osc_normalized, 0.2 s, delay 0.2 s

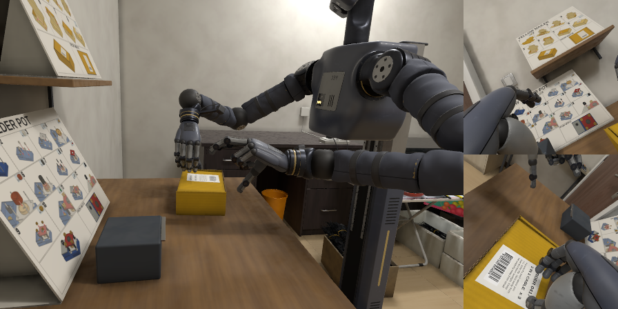R 525 -53 886, -1 -2 -100, 11 99 -2, 36, tips 15 22 124, 21 72 125, 4 72 125, -12 73 122, -28 75 109. L 467 186 942, 78 -23 -58, -59 4 -81, 96, tips 15 12 123, 23 -106 124, 6 -106 125, -10 -40 66, -21 -39 59. Base. Camera 621 859 1133, -23 -95 -22, -97 22 5

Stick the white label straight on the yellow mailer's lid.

[0.002, 0.002, -0.064, 0.000, 0.000, 0.000, 0.24, 0.000, 0.000, 0.000, 0.000, 0.000, 0.000, 0.000, 0.000, 0.000, 0.000, 0.000, 0.000, 0.000, 0.000, 0.000, 0.000, 0.000, 0.000, 0.000, 0.000, 0.000, -1.00, 0.000, 0.000, 0.000, 0.000, 0.000, 0.000, 0.000, 0.000, 0.000, 0.000, 0.000, 0.000, 0.000, 0.000, 0.000, 0.000, 0.000, 0.000]
